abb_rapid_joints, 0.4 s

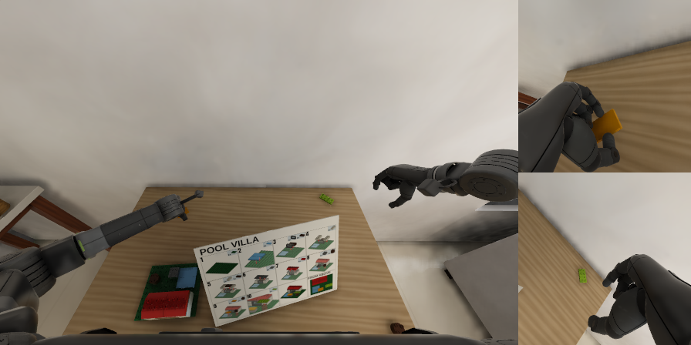R joints 9 107 -22 126 80 -35 26, 369 -370 311, 0 1 -100, 97 26 0, 32, tips 15 15 125, 15 79 126, 6 44 75, -10 40 66, -22 39 59. L joints 36 52 -66 98 17 -70 91, 454 332 58, 0 0 -100, -82 -57 0, 16, tips 18 -25 107, 17 -67 108, 6 -45 63, -10 -42 56, -22 -42 51. Torso joints 377. Base. Head 0 47. Camera 71 -1 729, 68 0 -73, 0 -100 0
T_ROB_R: MoveAbsJ [8.8,106.7,-22.0,125.9,80.5,-34.8,25.6], vmax, fine, tool0;
T_ROB_R: g_MoveTo 31.6;
T_ROB_R: Set_thumb [14.7,14.7,124.7];
T_ROB_R: Set_index [15.1,79.1,125.6];
T_ROB_R: Set_middle [6.1,43.6,74.5];
T_ROB_R: Set_ring [-9.5,40.4,65.7];
T_ROB_R: Set_little [-21.7,38.9,59.1];
T_ROB_L: MoveAbsJ [35.6,52.5,-66.0,98.2,16.9,-70.4,91.1], vmax, fine, tool0;
T_ROB_L: g_MoveTo 16.1;
T_ROB_L: Set_thumb [17.8,-24.9,106.9];
T_ROB_L: Set_index [17.2,-66.8,108.0];
T_ROB_L: Set_middle [6.2,-45.2,62.8];
T_ROB_L: Set_ring [-10.3,-42.5,55.8];
T_ROB_L: Set_little [-22.1,-42.2,50.7];
Set_torso [377.0];
Set_base [0.0,0.0,0.0];
Set_head [0.0,47.0];

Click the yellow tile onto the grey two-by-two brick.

T_ROB_R: g_MoveTo 31.5;
T_ROB_R: Set_thumb [14.9,14.8,124.7];
T_ROB_R: Set_index [15.3,78.6,125.6];
T_ROB_R: Set_middle [6.1,43.5,74.1];
T_ROB_R: Set_ring [-9.6,40.5,65.7];
T_ROB_R: Set_little [-21.4,39.0,58.4];
T_ROB_L: MoveAbsJ [36.5,57.7,-64.0,107.9,20.2,-74.6,88.9], vmax, fine, tool0;
T_ROB_L: g_MoveTo 0.8;
T_ROB_L: Set_thumb [17.9,-34.9,102.6];
T_ROB_L: Set_index [19.3,-54.9,102.4];
T_ROB_L: Set_middle [6.3,-45.0,62.7];
T_ROB_L: Set_ring [-10.6,-42.7,55.6];
T_ROB_L: Set_little [-21.7,-41.8,50.9];
